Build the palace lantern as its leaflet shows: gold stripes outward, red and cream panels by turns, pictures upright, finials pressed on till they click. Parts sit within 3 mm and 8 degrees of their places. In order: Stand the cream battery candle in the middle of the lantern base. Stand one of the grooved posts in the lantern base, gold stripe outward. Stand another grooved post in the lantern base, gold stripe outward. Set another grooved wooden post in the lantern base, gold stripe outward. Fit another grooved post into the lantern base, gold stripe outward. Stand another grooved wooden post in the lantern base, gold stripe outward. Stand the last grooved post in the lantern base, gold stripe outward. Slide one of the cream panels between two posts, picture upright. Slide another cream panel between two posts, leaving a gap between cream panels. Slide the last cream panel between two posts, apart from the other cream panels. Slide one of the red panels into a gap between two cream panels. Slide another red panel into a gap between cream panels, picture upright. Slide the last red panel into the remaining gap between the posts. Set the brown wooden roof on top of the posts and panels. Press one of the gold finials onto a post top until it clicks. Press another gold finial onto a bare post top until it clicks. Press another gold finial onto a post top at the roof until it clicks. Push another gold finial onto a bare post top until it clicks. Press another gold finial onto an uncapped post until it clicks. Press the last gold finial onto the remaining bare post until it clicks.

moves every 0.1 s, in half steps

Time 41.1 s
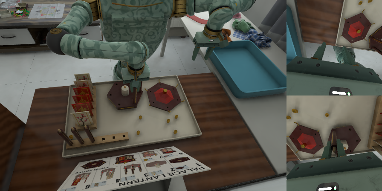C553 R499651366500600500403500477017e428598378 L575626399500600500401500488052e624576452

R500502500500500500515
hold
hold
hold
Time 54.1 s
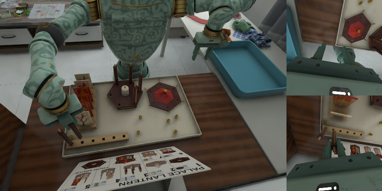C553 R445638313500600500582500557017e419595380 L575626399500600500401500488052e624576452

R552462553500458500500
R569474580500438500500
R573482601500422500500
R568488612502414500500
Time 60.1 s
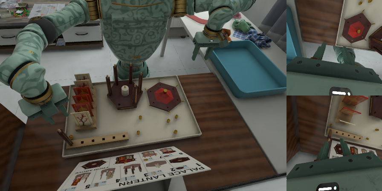C553 R435632313501600501580498560036e415591381 L575626399500600500401500488052e624576452

R485568469498516502500
R493564487
R496560496
R498554500498500502500
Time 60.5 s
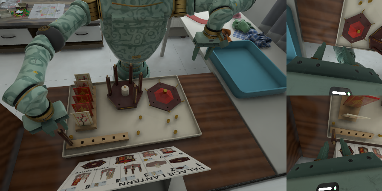C553 R433644309500600501584499554036e418598380 L575626399500600500401500489052e624576452

R500542502
R500526502
R500512500
hold
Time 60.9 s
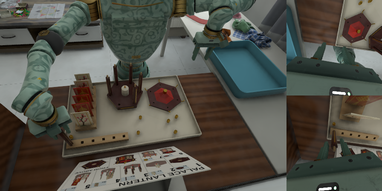C553 R433652309500600500584500554036e417602380 L575626399500600500401500489052e624576452

hold
R500500502
hold
hold
R500498500500500500464
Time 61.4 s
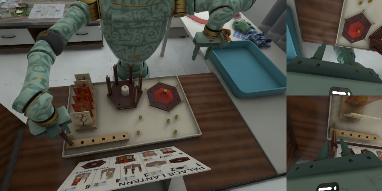C553 R433653309500600500584500554036e417602380 L575626399500600500401500488052e624576452

hold
hold
hold
R500486502
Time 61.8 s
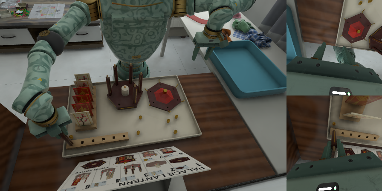C553 R433652309500600500584500554017e417602380 L575626399500600500401500489052e624576452

R500464502
R500440502
R502428502500498500500
R517434508500486500500
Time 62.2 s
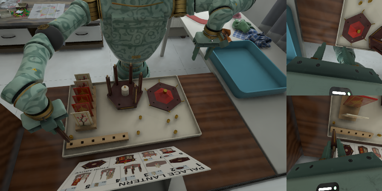C553 R433640309500600500583500555017e418596380 L575626399500600500401500488052e624576452

R545450516500466500500
R568466528500442500500
R577478537500420500500
R575484543498406500500
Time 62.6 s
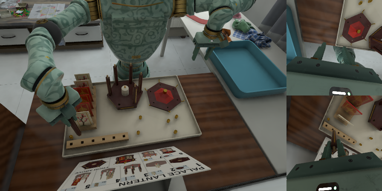C553 R445634314500600500557500582017e418592380 L575626399500600500401500488052e624576452

R574490549500400498500
R569494554500400498500
R567496560500400500500
R563496564500400500500
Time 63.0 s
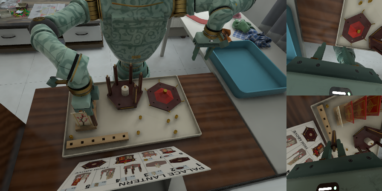C553 R460633325500600500489500599017e415590381 L575626399500600500401500489052e624576452

R560498570502400498500
R556500573502400498500
R550502575500400498500
R543504578500400498500
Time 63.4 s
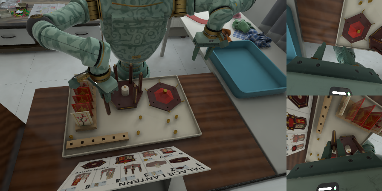C553 R471633339500600500426500568017e414589382 L575626399500600500401500489052e624576452

R539508580500400500500
R533512581502408500500
R527518583502424500500
R518528570502448498500
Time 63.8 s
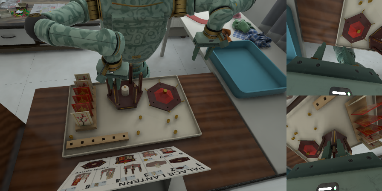C553 R479636356499600501400499509017e412588383 L575626399500600500401500488052e624576452

R508536543502472498500
R502536520
R501526506500498500500
R500514502
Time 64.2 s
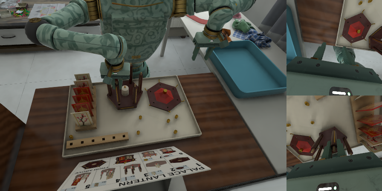C553 R480643361500600502400500497017e411592383 L575626399500600500401500489052e624576452

hold
hold
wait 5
R500504502
R500510502
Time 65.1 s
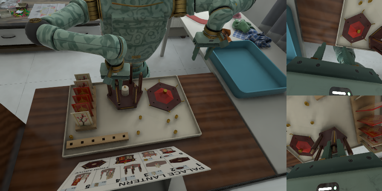C553 R480643361500600501400500497017e411593383 L575626399500600500401500488052e624576452

R500514502
R500512502
R498510502
R498510502
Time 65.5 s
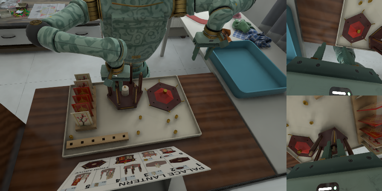C553 R480646362500600501400500496017e410594382 L575626399500600500401500489052e624576452

R500510502
R500512502
R500514500
R500516500
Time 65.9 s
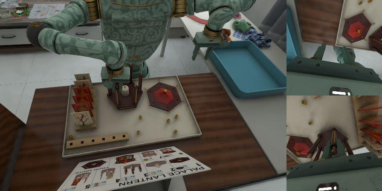C553 R480649362500600501400500497017e410596382 L575626399500600500401500489052e624576452

R500512500
R500506502
hold
hold
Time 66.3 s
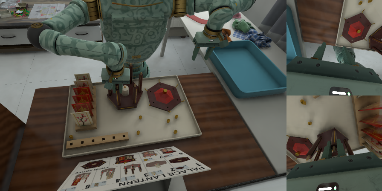C553 R480651362500600501400500497017e410597382 L575626399500600500401500489052e624576452

hold
R500504500500500500515
hold
hold
